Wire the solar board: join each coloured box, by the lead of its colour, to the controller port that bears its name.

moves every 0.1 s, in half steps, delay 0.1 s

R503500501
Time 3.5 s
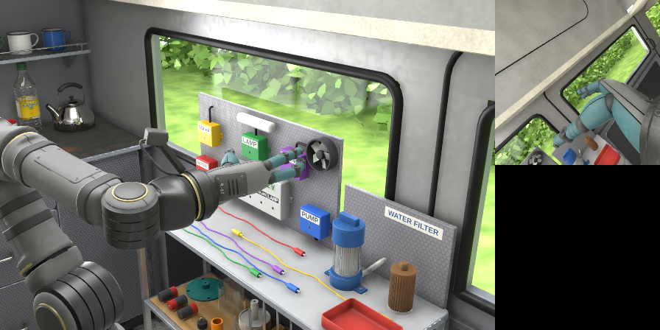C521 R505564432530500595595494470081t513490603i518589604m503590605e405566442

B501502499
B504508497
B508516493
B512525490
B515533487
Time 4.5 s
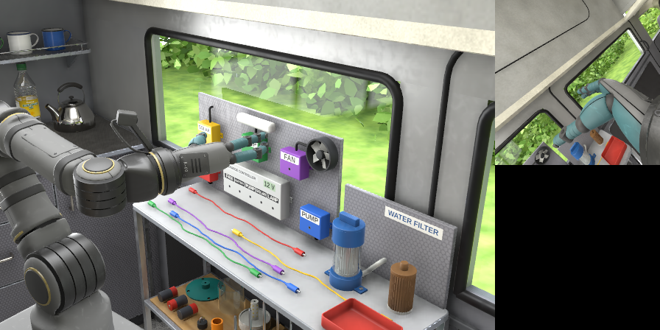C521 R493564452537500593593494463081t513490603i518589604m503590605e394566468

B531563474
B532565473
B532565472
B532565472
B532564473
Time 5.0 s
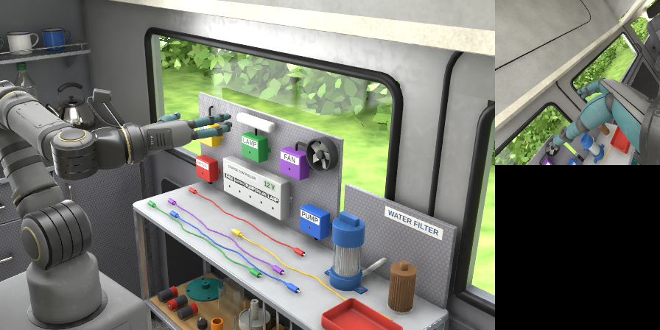C521 R479564479546500589589494454081t513490603i518589604m503590605e383566503

B530562475
B528558476
B526553478
B523547480
B520541483
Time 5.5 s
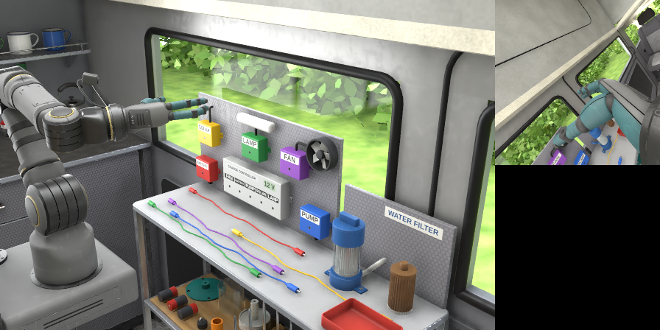C521 R469564504554500584584494446081t513490603i518589604m503590605e375566538

B516534486
B513526489
B509518492
B505510495
hold
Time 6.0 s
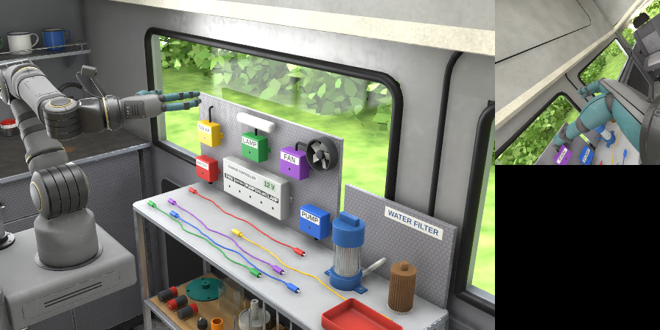C521 R465564517557500582582494443081t513490603i518589604m503590605e372565556

hold
hold
hold
hold
hold
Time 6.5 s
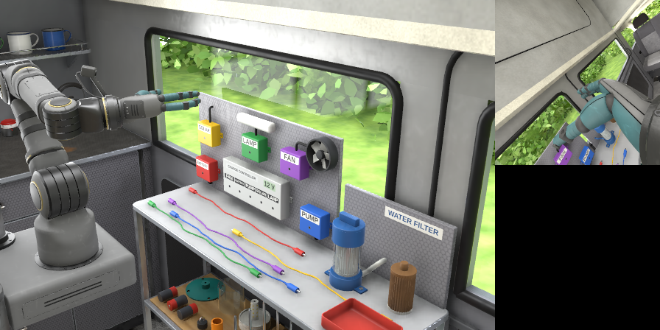C521 R465564516558500582582494443081t513490603i518589604m503590605e372566557

hold
R503496501
R503484501e500484500
R503468501e500468500
R502460499e500456500
R504468499e500464500
hold
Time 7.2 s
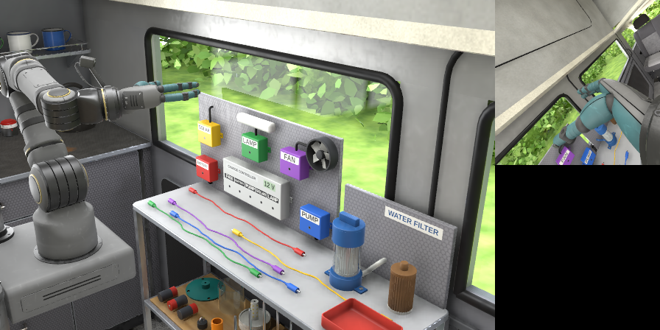C521 R465559517558500582582494443081t513490603i518589604m503590605e372562557

hold
R503498501
hold
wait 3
Ri499500500m500489500
Ri497500500m500467492
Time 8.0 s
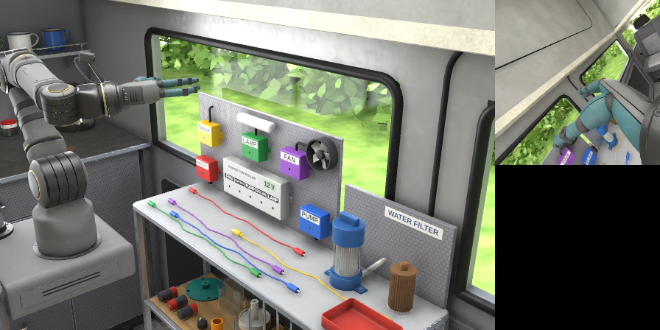C521 R465557517558500582582494443081t513490603i518589604m503589605e372559557

Ri496500500m501453473
Ri496500500m502461461
Rm502481467
hold
Rm500499494
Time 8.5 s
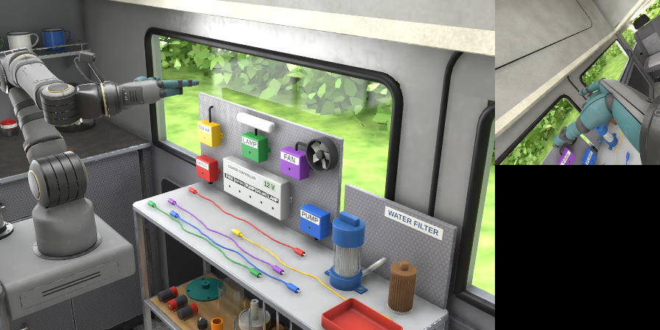C521 R465557517558500582582494443061t513490603i513589604m505537566e372559557

hold
R504502500
R511514500500500506500
R526540501498500518500e497490482
R545576500494500534500e497484465
R562616504488502552500e497476448
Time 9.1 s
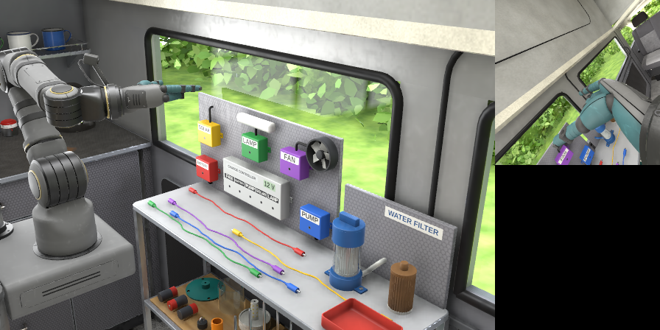C521 R467561517557503582582499443061t513489603i513589604m505537563e372559557

R570654509476500565500e505472436
R571684518460498573500e514468424
R564702522440494572500e528468416
R558702527420486565500e542468415
R557686536403474548500e560470421
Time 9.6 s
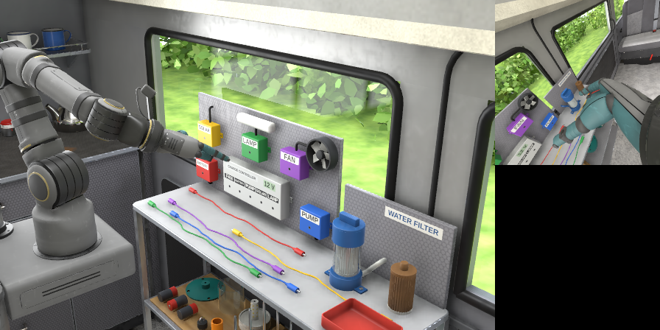C521 R480598519544549575577522441061t513489603i513589604m505537563e374553542

R563658551392460527500e575474433
R573624577389444502500e587478447
R579588615397428478500e592484467
R575560662411412459500e596490487
R555540704430400448500
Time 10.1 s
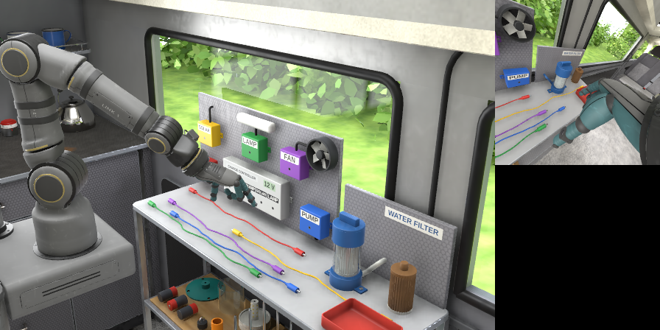C521 R493628533521594528593490465061t513489603i513589604m505537563e390547529

R525526731453396445500
R489518738472398451500
R458514720489408459500
R444514682497422469500
R446510632502442478500
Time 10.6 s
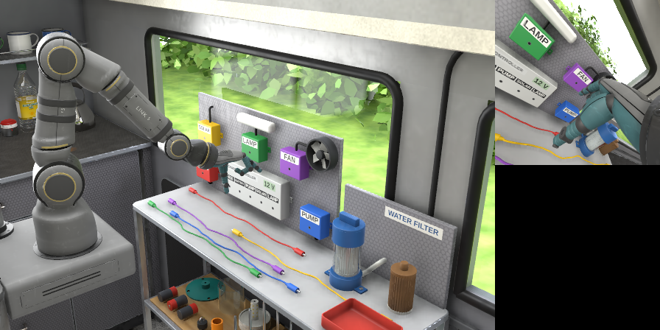C521 R495634578538590522581456538061t513489603i513589604m505537563e406547532

R464506578504464488500
R482502537502482495500
hold
hold
hold
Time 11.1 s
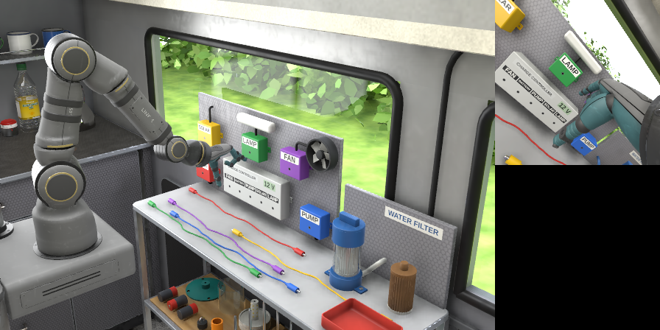C521 R489635592539587531568450554061t513489603i513589604m505537563e410548535

hold
hold
hold
R503500497
hold
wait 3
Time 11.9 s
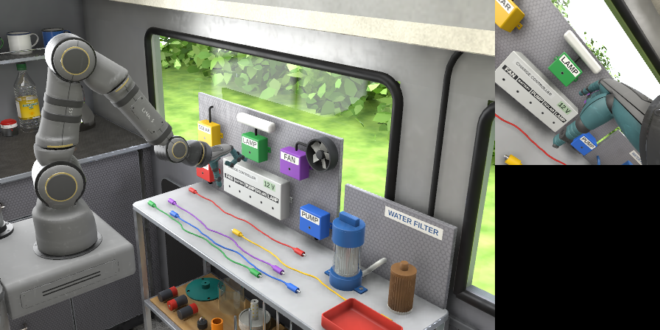C521 R489635591539587531568450554061t513489603i513589604m505537563e410548535

R517514489494498500500t500504501i500492500
R536532477485498501500t500508501i500486494
R562556461475496501500t500511496i500485489
R579574450464494501500t500513490i500488488e575528527
R591588441453492501500t500512487i501490493
R596594437447490501500t500510490i501490497
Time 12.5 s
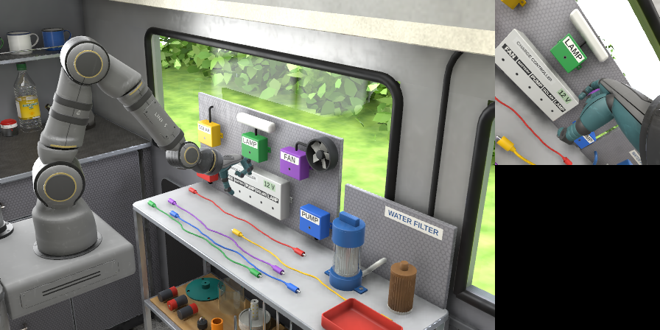C521 R497643586538590521567457561039t513502601i513570594m505537563e419551537

R599598434442490501500t501511494
R599596434441490502500t501510498i501495500
R590588439445490502500t500505499i500496500
R578578446453492501500i500497500
R561560457466494500500
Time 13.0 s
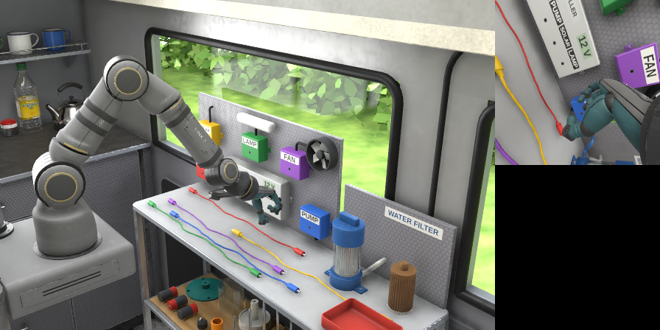C521 R517663572537592487562487578018t514517591i514559592m505537563e437562544

R543546468478496500500t500502500
R527526481489498498500
Rt501504499i501495498m500500499
R504502499497500499500t501501500i500499500
Rt500503499i500497499
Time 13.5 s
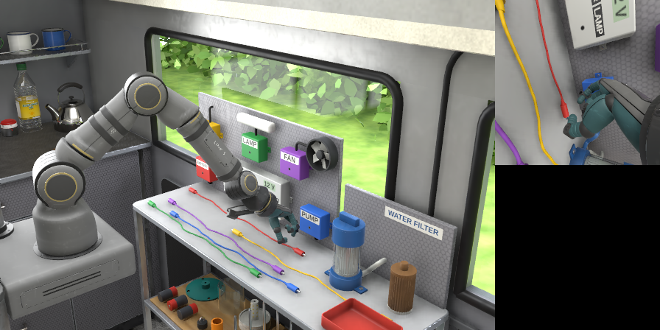C521 R527672565538588473559500581014t514520590i514557591m505537563e445571546

Rt500501501i499502501
hold
hold
Ri500501500
hold
R498498501
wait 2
R500500500
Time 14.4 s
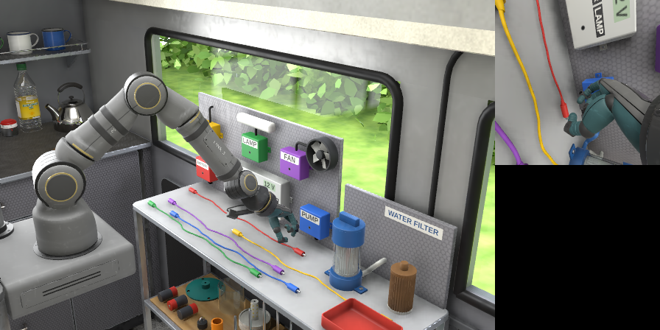C521 R526672565538588472559500581013t514522591i514558592m505537562e444570547

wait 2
R508510499
R514520497
R520532497500498500500
R524538495
R523538498
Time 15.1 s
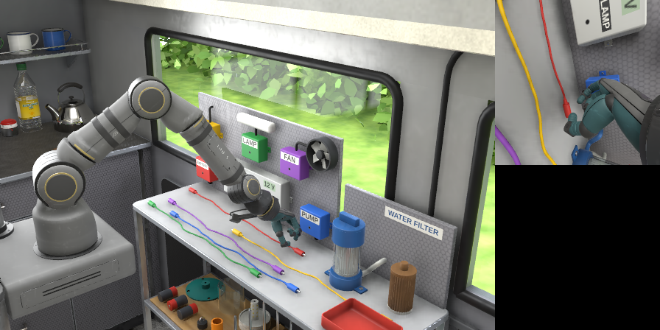C521 R529676565538588472559500581013t514522591i514558592m505537562e446573547

R520536501
R514528503
R511522502
R507514502
hold
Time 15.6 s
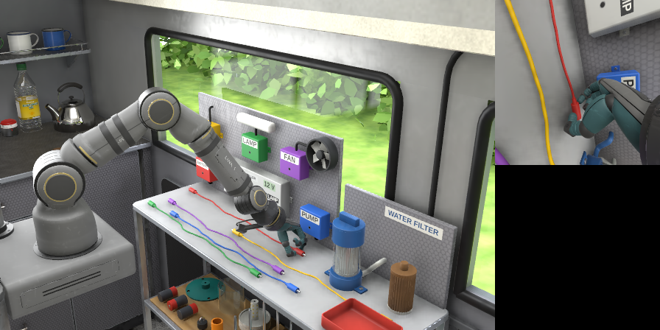C521 R532682565538588472559500581013t514522591i514558592m505537562e451579548

hold
hold
Rt501505500i501495500
R500500500
hold
Ri500495500
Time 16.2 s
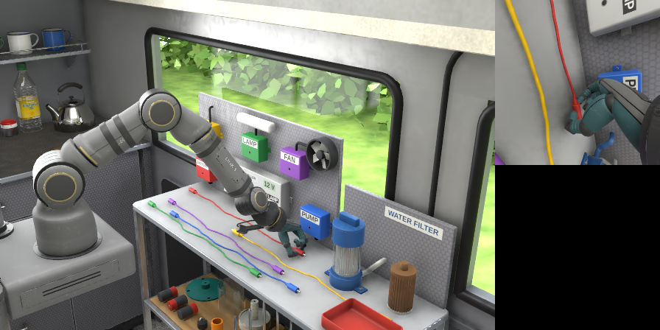C521 R532683565538588472559500581007t515526591i515554591m505537562e451580548

Ri500495500
Ri500499500
Rt500503498i501496498
Rt501509495i502491495m500500497
Rt501511494i502489494
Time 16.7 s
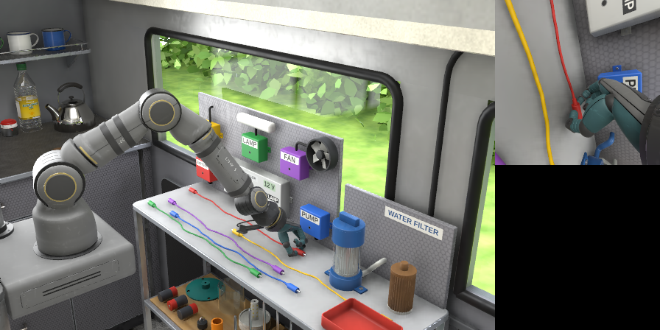C521 R532683565538588472559500581004t515527590i515550591m505536562e451580548

Rt501505497i501494497
Rt501505498i501494498m500500497
R500498500
Rt501506498m500500497
R500498500m500500497
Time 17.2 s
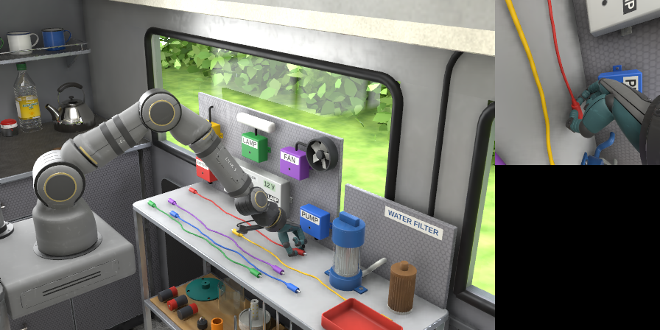C521 R532683565538588472559500581003t515527590i516549591m505537557e451580548

R497492497
R490480495
R479468491501492502500m500501498
R469456491501478504500
R463456493502462506500
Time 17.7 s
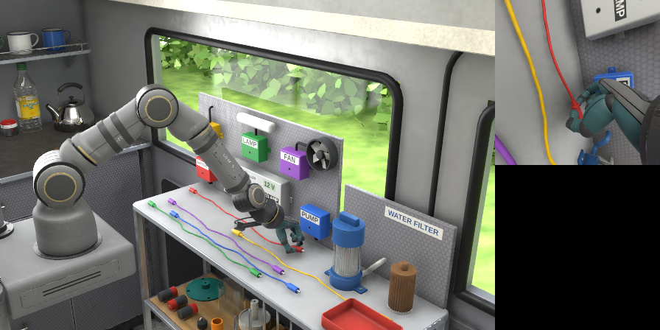C521 R530679564538588473557500582003t515527590i516549591m505537553e450578547

R463458499502448506500t501508497i501493497e494470402
R465464505504436505500t501510495i501491495e492480435
R461468511502430506500t501512494i501490494
R451474519502426510500t501513493i502489493
R444476528500426511500t502514493i503487492
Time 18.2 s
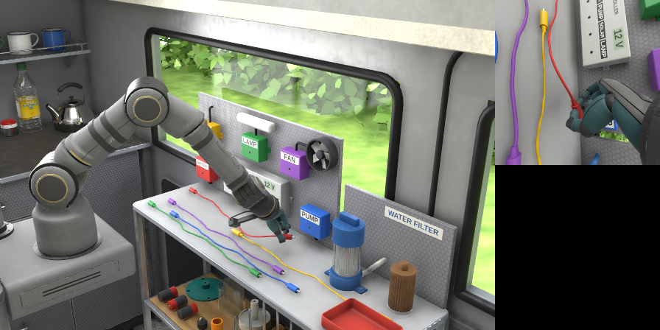C521 R523671566543590492519500598003t515528590i515549591m505538553e448571531

R440478540500424511500
R434478556499424509500t502514493i501486492
R430480574499426509500
R423484594497432508500
R418490611498442507500
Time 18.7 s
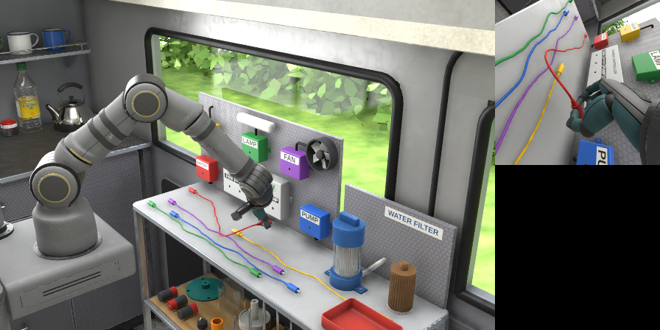C521 R509666577536593513466500594002t514528590i516548591m505538553e447570535

R419496623498454505500t502511495i502489494
R421502629500466504500t502507498i501493497e493504548
R427508633500478504500t502506498e492508550
R433510631501486502500e492512550
R442512621501490502500e492516550
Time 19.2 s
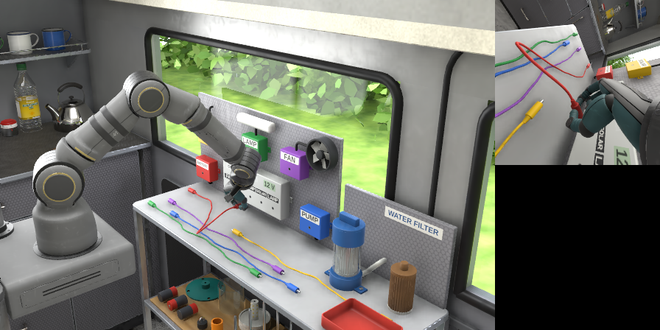C521 R492667604527594521440500580003t515528590i516549592m505538553e445571545

R454510603500492500500e494518545
R469510581
R483508556
R493506531
hold
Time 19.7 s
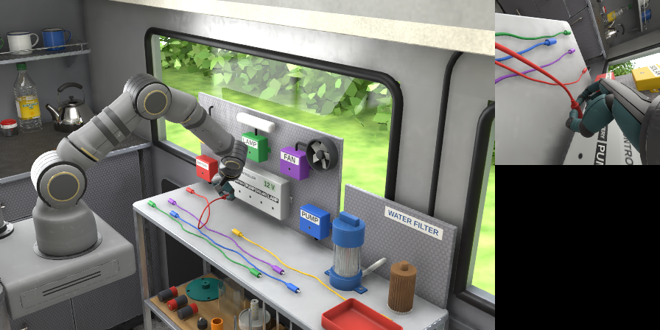C521 R484669622526594522437500578003t515527590i516549592m505538553e444574555

hold
hold
hold
hold
hold
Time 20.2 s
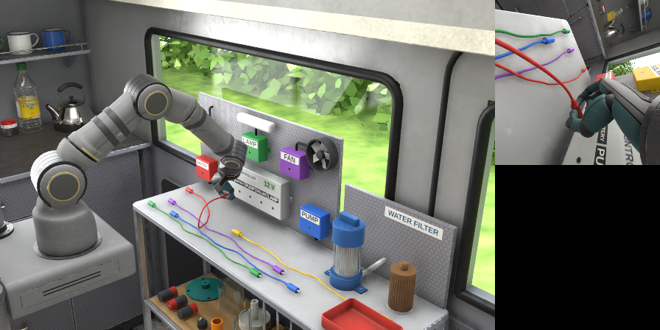C521 R484669623526594522437500578003t515527590i516549592m505538553e444575555

hold
R506496504500496500500
R513494510501492497500
R518494514
R522496517
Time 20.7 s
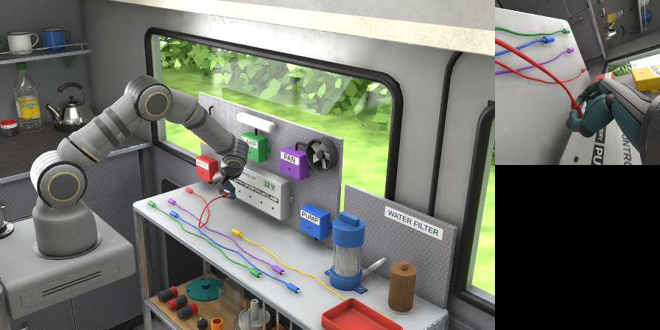C521 R485669624526594523435500576003t515527590i516549592m505538553e444576556

R521498515
R518498514
R515500511
R512502508
hold
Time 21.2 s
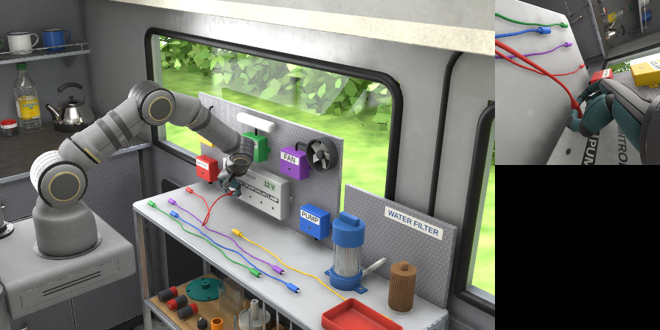C521 R488669628526594523434500575003t515527590i516549592m505538553e445579558

R507500502500500500500t501508497i501492495
Rt501509496i501491494
R504500500t501511496i502490494
Rt501512495i502489493
Rt501514494i501487492
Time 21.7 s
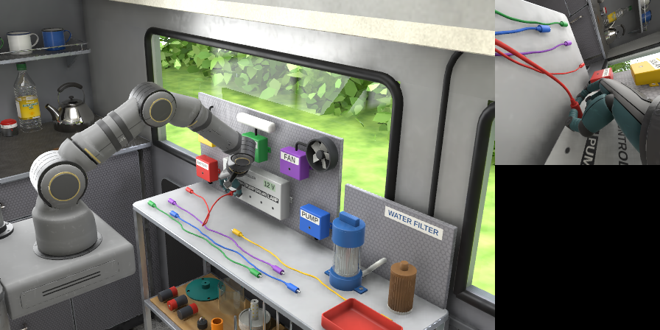C521 R489669628526594523434500575003t516528590i520548591m505538553e446580559

Rt501515493i499486491
Ri501486491
hold
hold
hold
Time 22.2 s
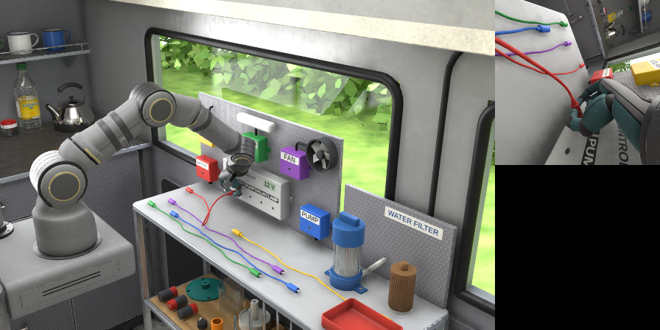C521 R489669628526594523434500575002t516528590i516548591m505538553e446580559

R506500500t502519489i504482487
R509502501498500501500
R512502504i504481486
R517502506
R518498508
R521498509
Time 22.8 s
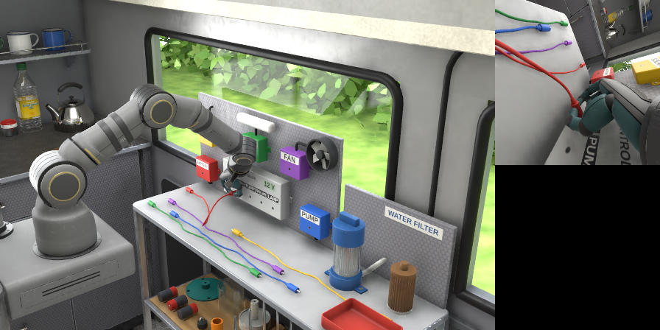C521 R490669629526594522434500575002t517529590i516549591m505538553e446581560

R520498507
R520498507
R520498507
Rt500519489i504481487
hold
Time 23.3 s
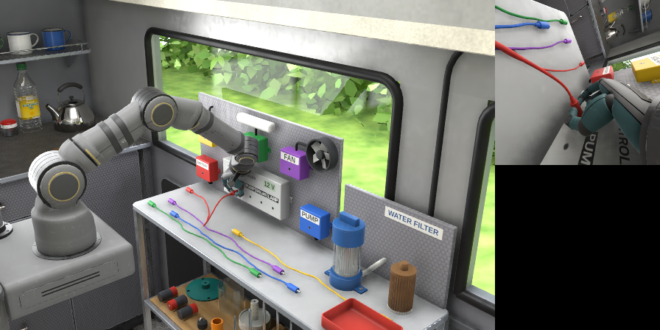C521 R491669629525594523433500575002t518529589i516549591m505538553e447583560

hold
hold
hold
R509498501
R503498497
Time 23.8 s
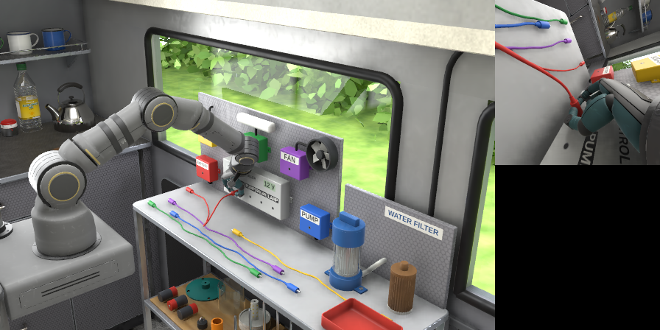C521 R491669629525594523433500575001t518529589i516549591m505538553e447583560

R500498494
R497498493
R497498493
hold
hold
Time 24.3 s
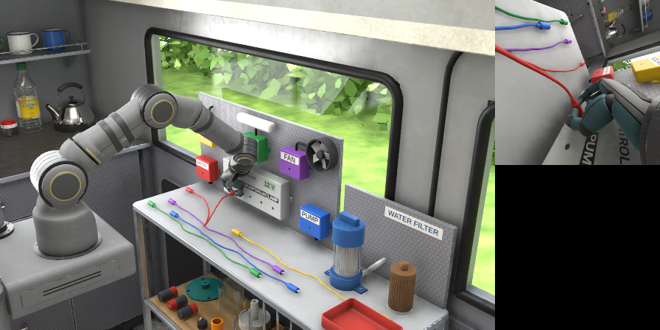C521 R490669628526594523434500575001t516529590i515549592m505538553e446581560

hold
hold
hold
hold
Rt502515492i503485490
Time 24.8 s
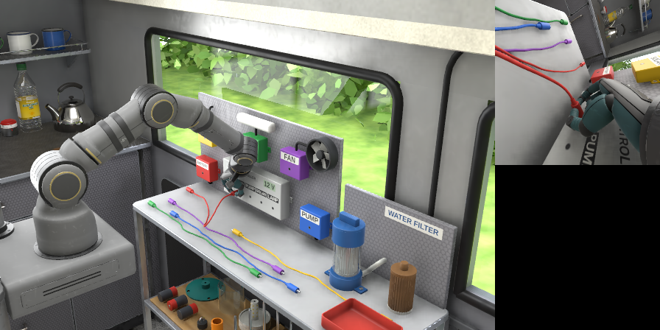C521 R490669628526594522434500575001t515529590i515549592m505538553e446581560

Rt501505497i501494497
Rt500499500i499500500
Rt500499500i500501500
Rt500498500i500501500
Ri500502499
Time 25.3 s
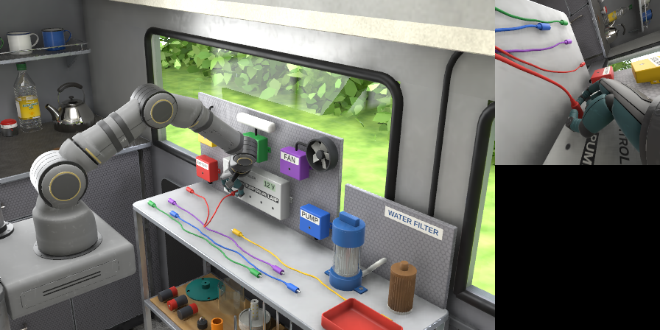C521 R490669628526594522434500575005t515527590i515551593m505538553e446581559

Rt500495500i499506499m500500501
Rt499493502i499507499m500499505
Rt499496500m500500505
Ri500501500m500500505
Rm500500505
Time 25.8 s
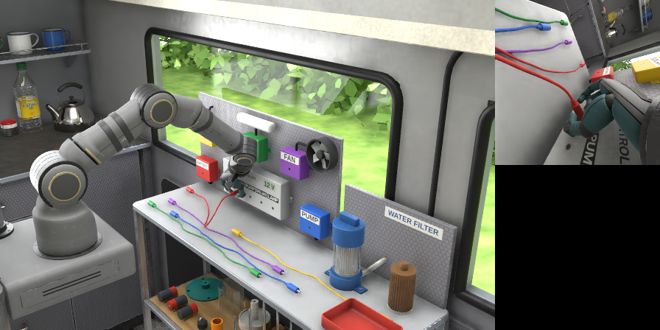C521 R490669628526594522434500575014t514521591i514558592m505537557e446581559

hold
R499498498
R497486497501500502500m500500501
R491474493501504504500m500500501
R472462483502514510500
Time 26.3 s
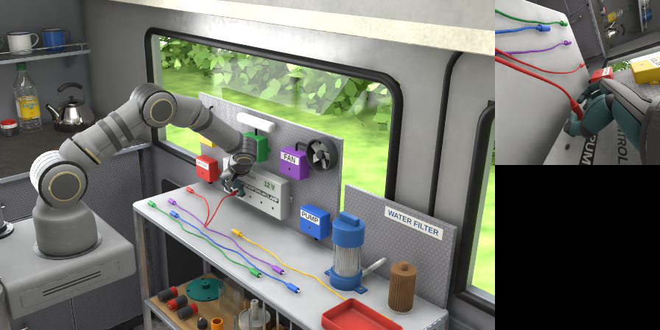C521 R490668628525594523434500575013t514522590i514557592m505537562e446581559

R453460473501528519500
R432464464501542530500
R421474457502554540500e463434454
R414486456504560544500e464440452
R416494455503564546500e465448454
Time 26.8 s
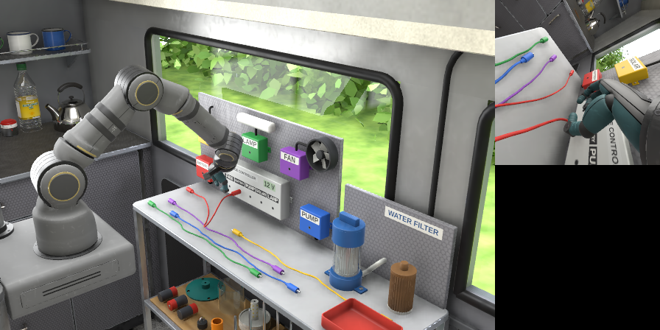C521 R478661621514597519457489590013t514522590i514557592m505537562e440569553

R420498458503564546500
R428502463503564546500
R444512472503562546500
R459522482503562546500
R470532488503562546500
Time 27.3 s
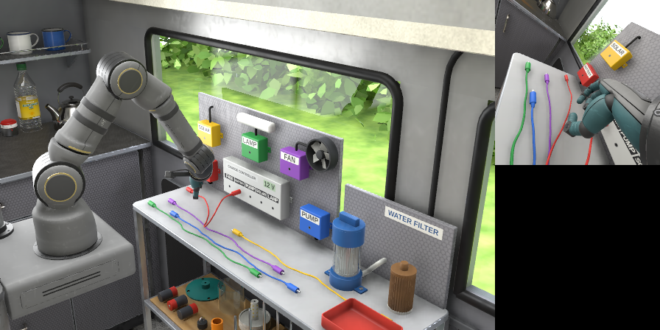C521 R462662614490597520508480598013t514522590i514557592m505537562e433560545

R472536494503564546500
R474536495503564546500
R474536495502564544500
R476534494502558540500
R477530496503550535500
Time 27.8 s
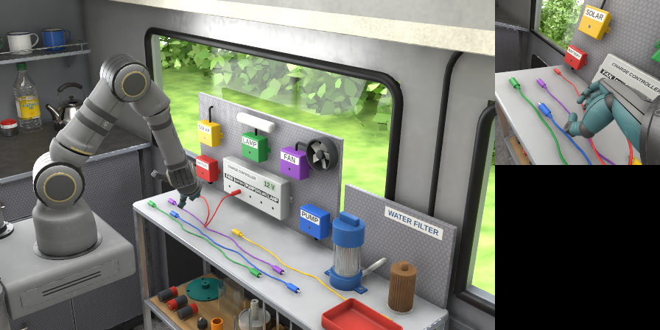C521 R455669613470590532556490582013t514522590i514557592m505537562e435561545

R483524496502540527500
R488516496502530521500
R492510497
R497504499
hold
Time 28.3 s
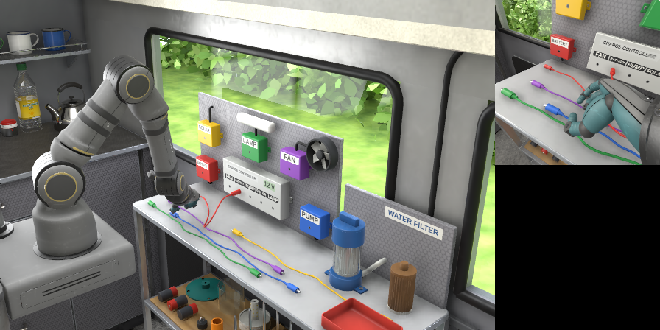C521 R451673612464584541575500566013t514522590i514557592m505537562e436563547

hold
R502500499500500500500
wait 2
R493506509500502500500
R485512521
R476520533500504500500
R471526537500504500500
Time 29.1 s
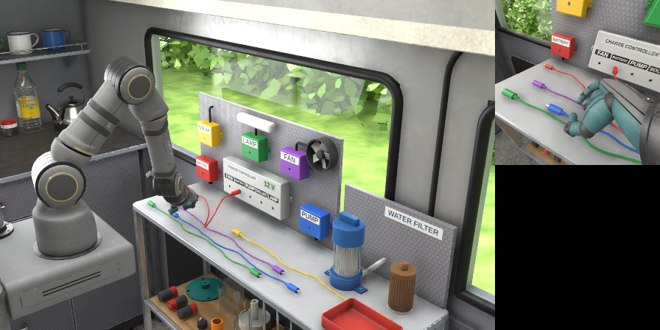C521 R450674614464584541576500565013t514522590i514557592m505537562e436564549

R474532533
R482536524
R491532514500502500500
R494526507
R497516503
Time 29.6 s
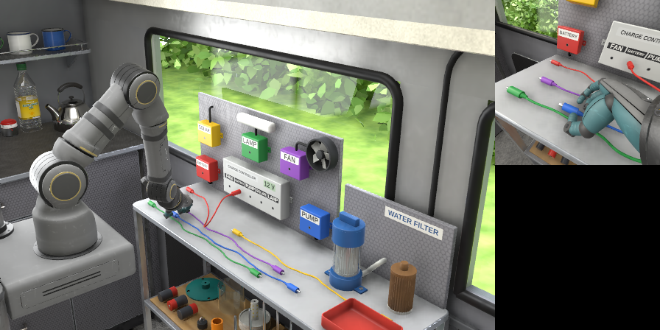C521 R445681620465584542577500564013t514522590i514557592m505537562e437569557

hold
hold
Rt500500501
hold
Rt500499501
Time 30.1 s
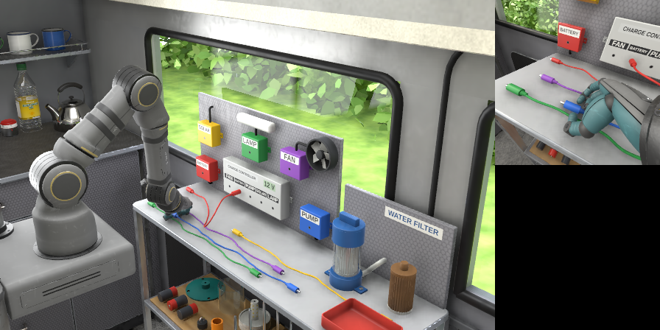C521 R445683620465584542577500563013t514522590i514557592m505537562e438570558

hold
R500502500t500504501i500495500
hold
Rt500504500i501495500
R502502499i501495500
Rt500502500i501495500
